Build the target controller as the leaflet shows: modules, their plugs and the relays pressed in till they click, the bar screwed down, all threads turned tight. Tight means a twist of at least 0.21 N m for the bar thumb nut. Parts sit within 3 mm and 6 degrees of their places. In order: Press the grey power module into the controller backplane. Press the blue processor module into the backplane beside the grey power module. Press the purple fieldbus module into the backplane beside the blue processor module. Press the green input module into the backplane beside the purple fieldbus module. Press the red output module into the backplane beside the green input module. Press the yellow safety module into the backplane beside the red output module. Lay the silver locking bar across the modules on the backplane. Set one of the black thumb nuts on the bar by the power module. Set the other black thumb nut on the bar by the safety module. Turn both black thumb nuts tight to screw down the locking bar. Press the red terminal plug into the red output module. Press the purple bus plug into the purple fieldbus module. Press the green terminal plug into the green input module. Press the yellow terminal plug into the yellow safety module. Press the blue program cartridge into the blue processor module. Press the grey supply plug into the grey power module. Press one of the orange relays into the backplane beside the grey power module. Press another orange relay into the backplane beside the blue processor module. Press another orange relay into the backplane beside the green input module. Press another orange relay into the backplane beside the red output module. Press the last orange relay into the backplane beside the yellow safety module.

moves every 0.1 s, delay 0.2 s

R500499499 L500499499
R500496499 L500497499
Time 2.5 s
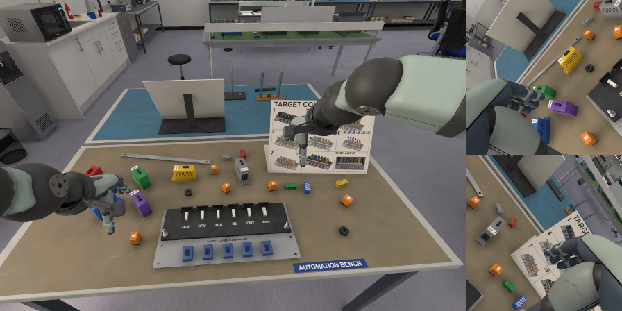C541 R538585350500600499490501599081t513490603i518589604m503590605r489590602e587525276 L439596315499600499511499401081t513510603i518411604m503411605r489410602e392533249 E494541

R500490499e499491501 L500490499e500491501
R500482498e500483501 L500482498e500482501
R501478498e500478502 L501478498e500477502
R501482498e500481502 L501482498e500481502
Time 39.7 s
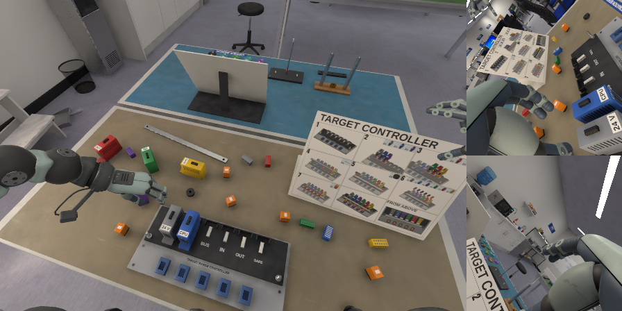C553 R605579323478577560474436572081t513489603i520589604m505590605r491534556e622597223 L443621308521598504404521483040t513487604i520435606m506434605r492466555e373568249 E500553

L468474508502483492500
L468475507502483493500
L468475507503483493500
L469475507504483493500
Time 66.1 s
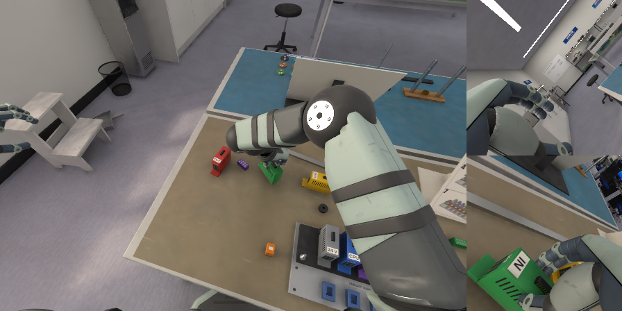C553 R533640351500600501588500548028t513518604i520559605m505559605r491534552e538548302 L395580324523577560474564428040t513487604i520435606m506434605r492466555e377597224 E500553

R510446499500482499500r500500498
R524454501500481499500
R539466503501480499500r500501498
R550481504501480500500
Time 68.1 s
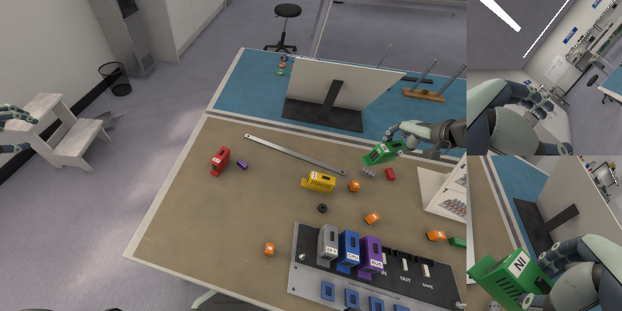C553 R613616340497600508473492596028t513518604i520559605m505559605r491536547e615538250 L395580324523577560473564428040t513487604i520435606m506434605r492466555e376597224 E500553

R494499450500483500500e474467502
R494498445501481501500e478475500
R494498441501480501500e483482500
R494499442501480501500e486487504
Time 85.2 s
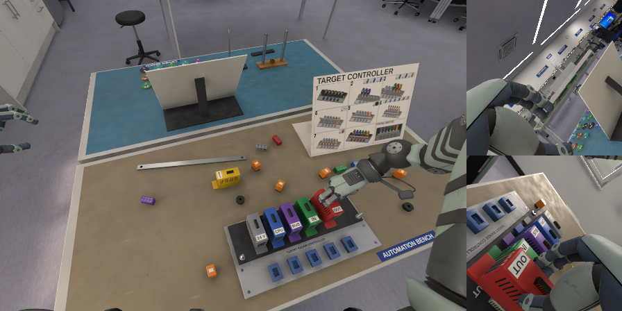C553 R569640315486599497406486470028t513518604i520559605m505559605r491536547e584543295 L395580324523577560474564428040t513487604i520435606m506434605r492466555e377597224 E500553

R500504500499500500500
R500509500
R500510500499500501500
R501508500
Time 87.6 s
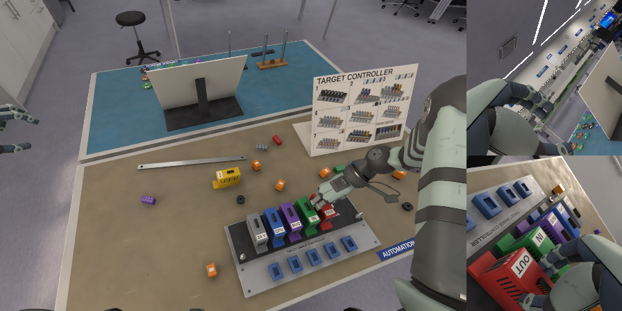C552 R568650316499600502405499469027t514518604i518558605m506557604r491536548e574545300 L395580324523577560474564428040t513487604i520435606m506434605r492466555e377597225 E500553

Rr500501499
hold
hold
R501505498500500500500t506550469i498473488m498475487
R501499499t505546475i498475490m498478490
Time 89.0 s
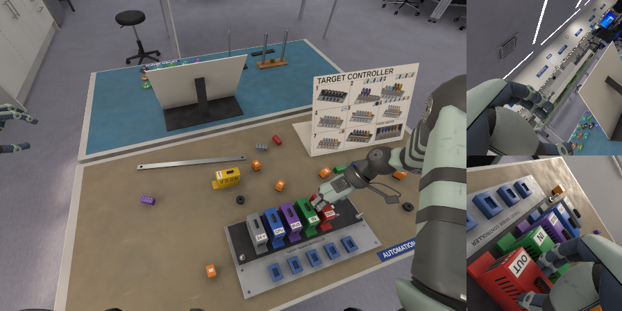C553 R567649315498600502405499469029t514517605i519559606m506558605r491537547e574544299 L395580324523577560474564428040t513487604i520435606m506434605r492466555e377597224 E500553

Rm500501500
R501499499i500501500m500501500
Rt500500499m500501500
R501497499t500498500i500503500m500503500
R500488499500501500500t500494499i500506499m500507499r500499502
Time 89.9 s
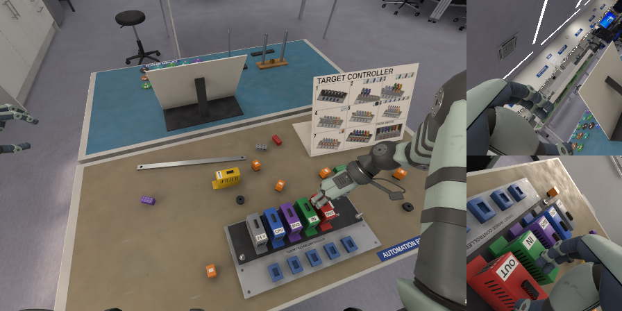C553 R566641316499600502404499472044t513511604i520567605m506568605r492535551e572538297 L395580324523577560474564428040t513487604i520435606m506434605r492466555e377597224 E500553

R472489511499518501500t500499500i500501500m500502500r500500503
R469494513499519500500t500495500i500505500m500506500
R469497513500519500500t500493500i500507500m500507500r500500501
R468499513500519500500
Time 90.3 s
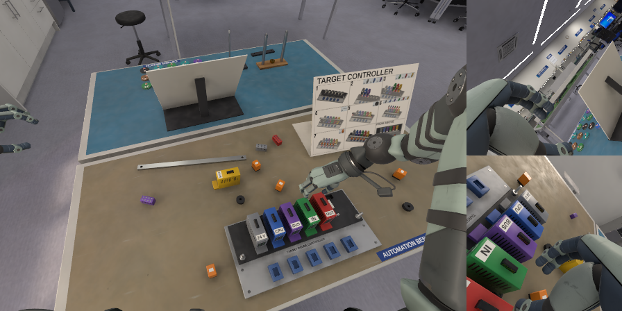C553 R555636320499600501400499495045t513510604i520568605m506569605r492534555e568532294 L395580324523577560474564428040t513487604i520435606m506434605r492466555e377597224 E500553

R469500513500519500500
R469499513500519500500
R469499513500519501500
R468499513500519501500
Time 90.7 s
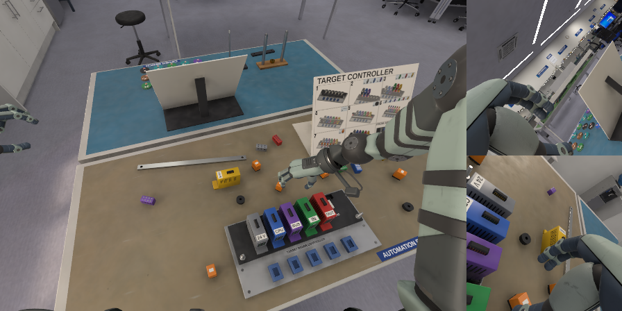C553 R539636327500600501404500526056t513505604i520574605m506574605r492534555e562529293 L395580324523577560474564428040t513487604i520435606m506434605r492466555e377597224 E500553

R470499513500518500500
R469499513500519500500
R469499512500519501500
R469499512500519501500
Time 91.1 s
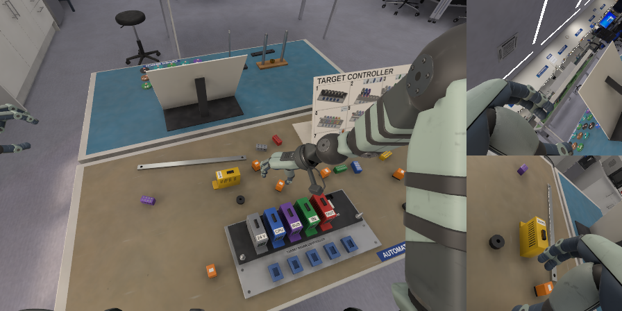C553 R528636332500600501412500548056t513505604i520574605m506574605r492534555e552527292 L395580324523577560474564428040t513487604i520435606m506434605r492466555e377597224 E500553

R469499513500519500500
R469500513500518500500e474500495
R468500513500519501500e484500497
R470500513500519501500e490502499
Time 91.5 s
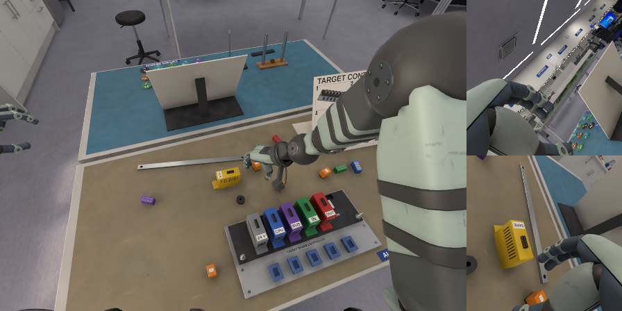C553 R513636338501600501431500572056t513505604i520574605m506574605r492534555e540527290 L395580324523577560474564428040t513487604i520435606m506434605r492466555e377597224 E500553

R471500513500519500500e490505501
R472503511500519500500e487509503
R475505510500519500500e485512505
R480509508500519501500e486515507
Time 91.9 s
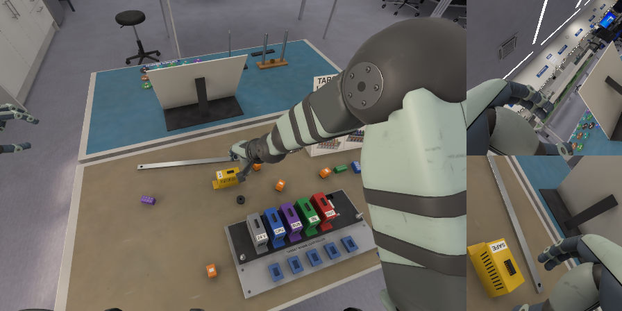C553 R500637344500600500453500588056t513505604i520574605m506574605r492534555e536528291 L395580324523577560474564428040t513487604i520435606m506434605r492466555e377597224 E500553

R487512505500518501500e489517509
R494514502500513500500e493517510
R499513500500507500500e497514509
R501508500e499509505
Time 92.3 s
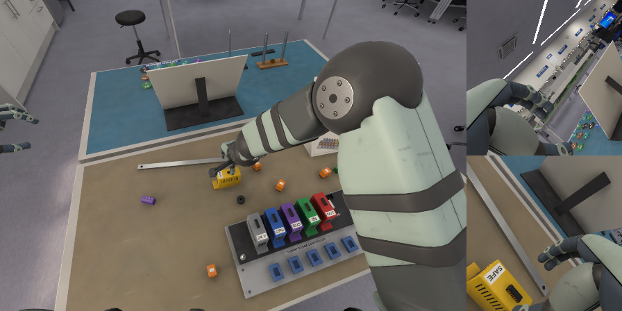C553 R495642346500600500474500596056t513505604i520574605m506574605r492534555e532535294 L395580324523577560474564428040t513487604i520435606m506434605r492466555e377597224 E500553

R502503499500501500500e499504502
hold
hold
R501510498t500504500i500498500m500498500e502511507
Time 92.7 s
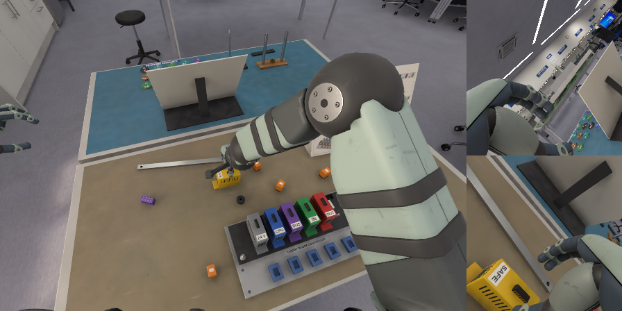C553 R495644346500600500475500597056t513505604i520574605m506574605r492534555e532537295 L395580324523577560474564428040t513487604i520435606m506434605r492466555e377597224 E500553

R501521497500501499500t500507500i500495500m500495500e504521513
R501525497i500495500e507524515
R501520499t500506500i500495500m500495500e508521513
R501511499t500504500i500495500m500495500e505514508
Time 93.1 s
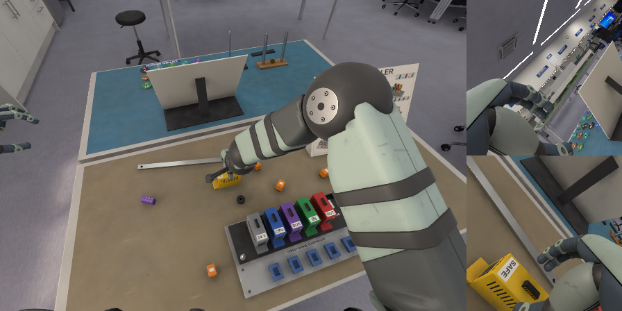C553 R495650345501600499476501597047t513510604i520570605m506570605r492534555e533543299 L395580324523577560474564428040t513487604i520435606m506434605r492466555e377597224 E500553

Rt500504500i500495500m500495500
Rt500503500i500495500m500495500
Rt500504500i500495500m500495500
Ri500495500m500495500
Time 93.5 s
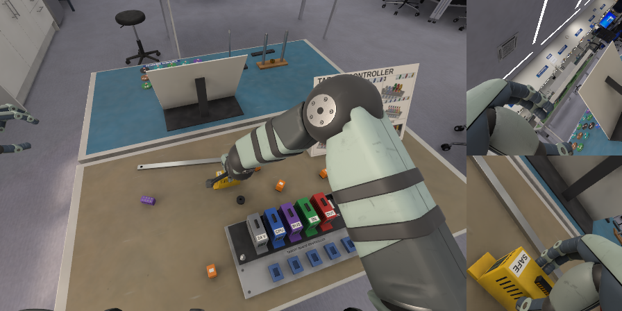C553 R495653345501600500476500597035t513515604i520563605m505563605r492534555e535546301 L395580324523577560474564428040t513487604i520435606m506434605r492466555e377597224 E500553

Rt500503500i500495500m500495500
Rt499500500i500499500m500499500
Rt500509499i500497499m500497499r500500499
Rt501518496i499493498m499493497r500500497
Rt502523493i499490497m499490496
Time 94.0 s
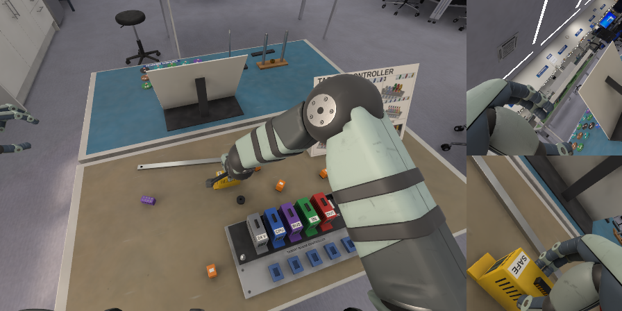C553 R495653345501600500476500597031t513516604i520560605m506561605r492534555e535546301 L395580324523577560474564428040t513487604i520435606m506434605r492466555e377597224 E500553

R501497499t502521494
R501486499t502522494i499488498m500488497r500500498
R501472499501499501500i499488497m500488496r500500498
R501458499501494501500r500500498
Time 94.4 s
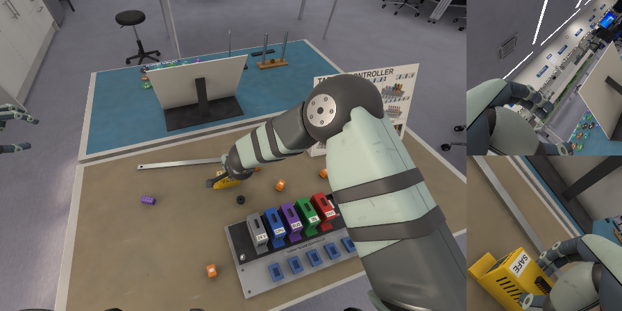C553 R495652345501600500476501597029t513519604i520560605m505560605r492534552e535545300 L395580324523577560474564428040t513487604i520435606m506434605r492466555e377597224 E500553

R501451498501489500500
R503446498501485500500r500500498
R507447496501482501500
R519453493502481501500
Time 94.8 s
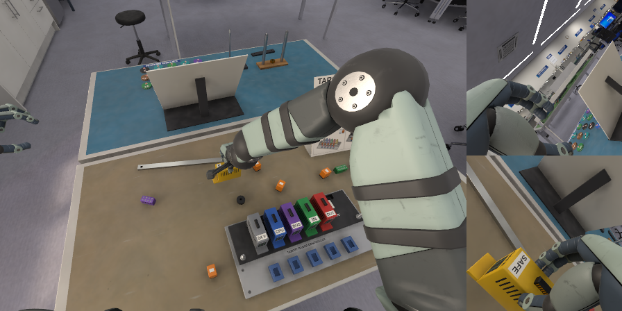C553 R495636345500600501466499594028t513518604i520559605m505559605r492534550e542531294 L395580324523577560474564428040t513487604i520435606m506434605r492466555e377597224 E500553

R532463490502481501500m500489496r500501498
R543476486501481501500
R549489484501480501500
R551497483501481501500e558505486
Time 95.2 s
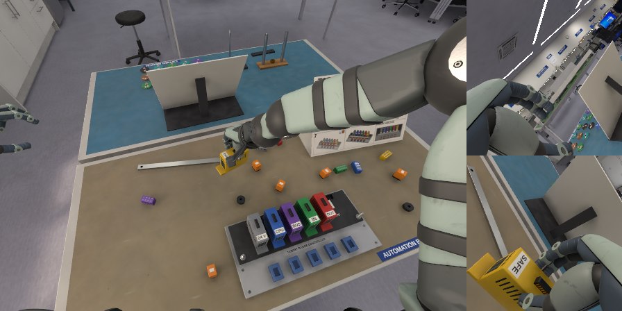C553 R507617342498600503439496579028t513518604i520559605m506559605r492534548e562521286 L395580324523577560474564428040t513487604i520435606m506434605r492466555e377597224 E500553

R551500484501481501500r500501500
R551500484501481501500
R552500483502480501500
R552499483502481501500
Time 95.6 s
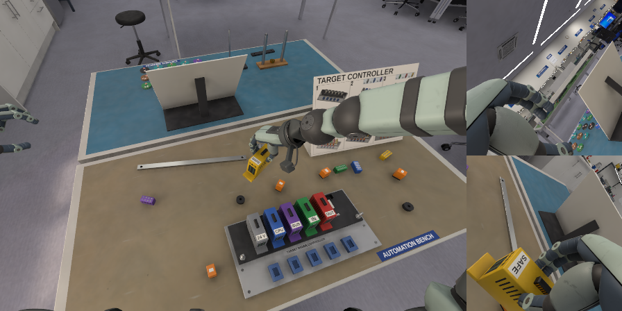C553 R527617335495600504420494560028t513518604i520559605m506559605r492535547e584523279 L395580324523577560474564428040t513487604i520435606m506434605r492466555e377597224 E500553

R553500483501481501500
R552500484501480501500
R552500484501480501500
R551500484500481501500
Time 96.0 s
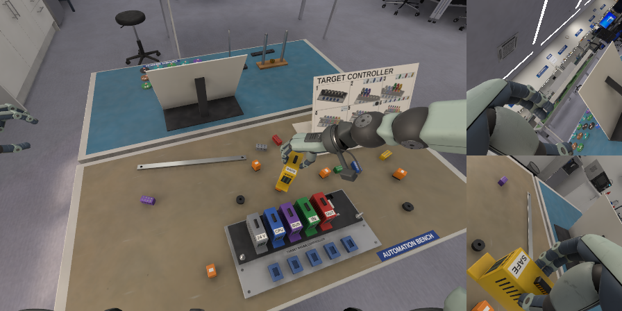C553 R546617330493600504408492539028t513518604i520559605m506559605r492536547e599527269 L395580324523577560474564428040t513487604i520435606m506434605r492466555e377597224 E500553

R551501484500481501500
R551505484500481500500
R549511485501481500500
R540524487500481501500
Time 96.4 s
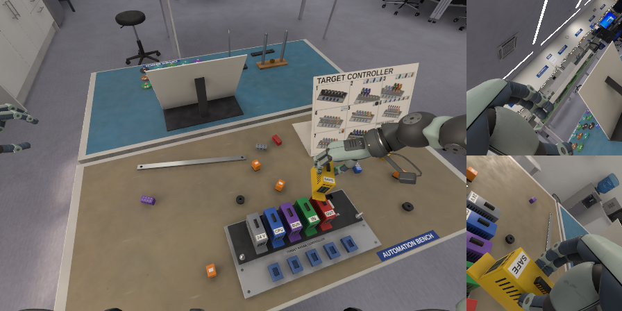C553 R569618323489599502401489509028t513518604i520559605m506559605r492536547e604530265 L395580324523577560474564428040t513487604i520435606m506434605r492466555e376597224 E500553

R528536491500481501500
R515541495499481501500
R505537498500483501500
R501530499500489500500
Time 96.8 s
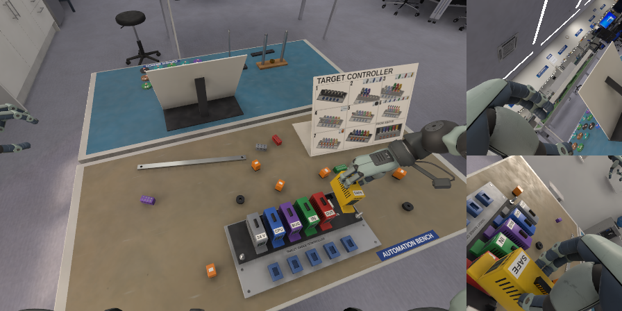C553 R582631319487599499403487481028t513518604i520559605m506559605r492536547e605539274 L395580324523577560474564428040t513487604i520435606m506434605r492466555e376597224 E500553

R500521498500494500500
R500511498t503523493r500501499
hold
hold
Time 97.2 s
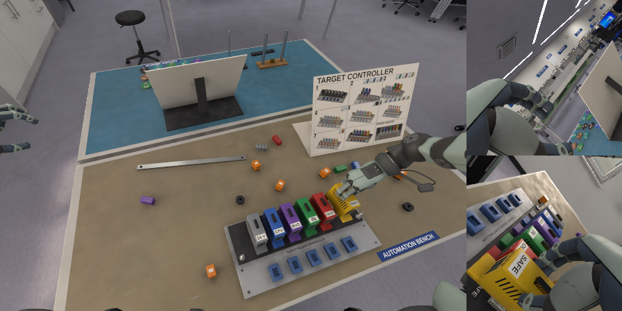C553 R582640318487599497405486471028t513518604i520559605m506559605r492536547e603546281 L395580324523577560474564428040t513487604i520435606m506434605r492466555e376597224 E500553

R500499499
hold
hold
hold
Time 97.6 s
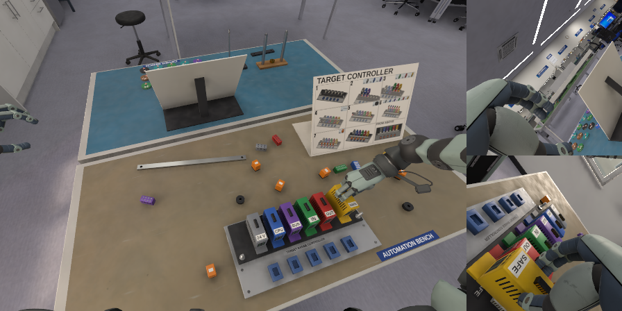C553 R582641319487599497405486471028t514518604i520559605m506559605r492537546e603546281 L395580324523577560474564428040t513487604i520435606m506434605r492466555e376597224 E500553

hold
R499499499
hold
R500499499
hold
R501501499
R501504500500499500500
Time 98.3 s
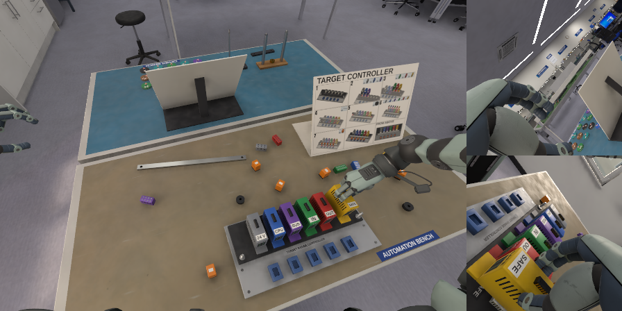C553 R582641319487599497405486471028t514518604i520559605m506559605r492537546e603546281 L395580324523577560474564428040t513487604i520435606m506434605r492466555e376597224 E500553

R500507501
R500507501
R502506500
R504503500
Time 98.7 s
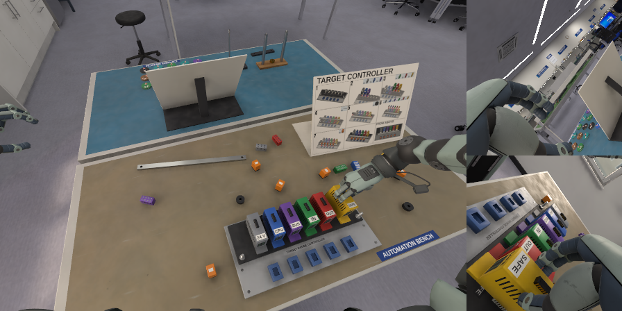C553 R582643319487599496406486470028t514518604i520559605m506559605r492537546e603548283 L395580324523577560474564428040t513487604i520435606m506434605r492466555e376597224 E500553

R502501499501500497500
R496500499503500492500
R493500498503500490500
R493500498503500491500
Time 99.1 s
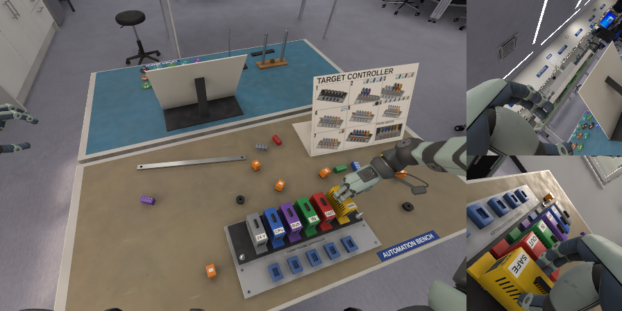C553 R582645319491600498405491470028t513518604i520559605m506560605r492537546e601546284 L395580324523577560473564428040t513487604i520435606m506434605r492466555e376597224 E500553

R495502498502500493500e492492503
R497504499e497499502
R500506498
R501508498
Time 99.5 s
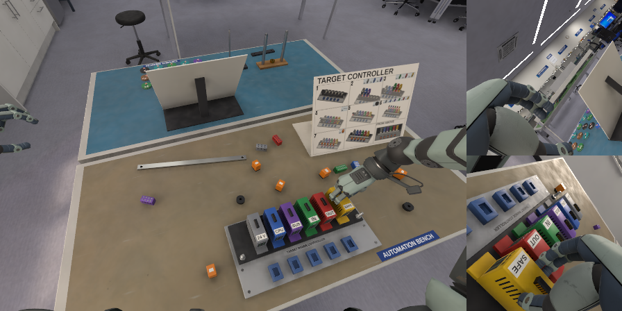C553 R580646319501600501405502469028t514518604i520559605m506559605r492537546e597542285 L395580324523577560474564428040t513487604i520435606m506434605r492466555e377597224 E500553

R501508499
R501507499
hold
hold
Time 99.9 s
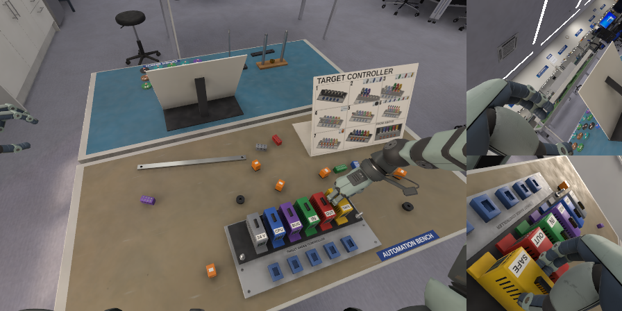C553 R580647320501600501405502469028t514518604i520559605m506559605r492537546e597544286 L395580324523577560474564428040t513487604i520435606m506434605r492466555e377597225 E500553

hold
R502508498500500501500t504537484i498483495m498483494r500499501
R502512497501500501500t507550467i496473489m498475487
R503514496t508552464i496471488m498473486r500500501
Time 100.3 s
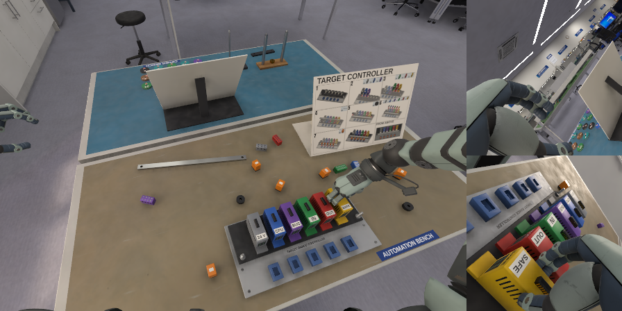C553 R580648320501600502405501469028t514519604i520559605m505559605r492536547e597544287 L395580324523577560474564428040t513487604i520435606m506434605r492466555e377597225 E500553

R503516496i494470487m499472485
R503516496t507552463
Rr500500499
hold
